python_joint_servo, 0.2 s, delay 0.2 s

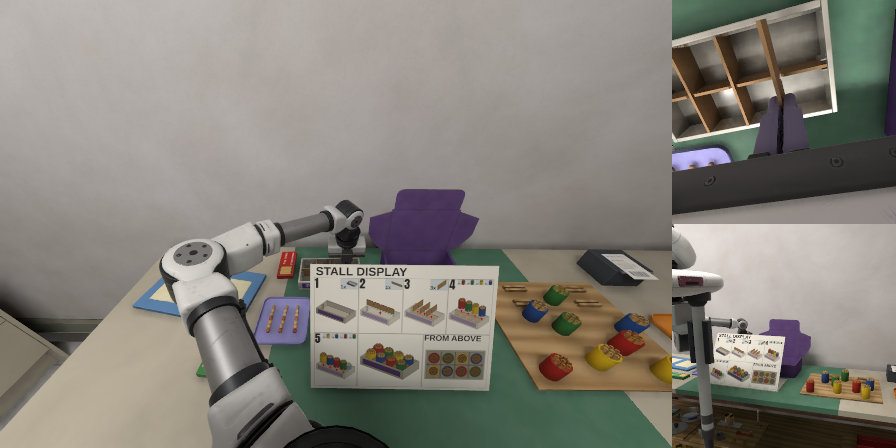R joints -46 97 97 99 89 78 125, 784 -31 928, 11 0 -99, 2 -100 0, 2. Torso joints 674. Base. Camera 258 0 1482, 81 0 -58, 0 -100 0
arm.servo_j([-0.797, 1.701, 1.693, 1.732, 1.551, 1.365, 2.187])
arm.gripper.move(0.002)
torso.move(0.674)
base.move(0.000, 0.000, 0.000)

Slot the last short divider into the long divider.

arm.servo_j([-0.801, 1.693, 1.704, 1.741, 1.564, 1.354, 2.181])
arm.gripper.move(0.000)
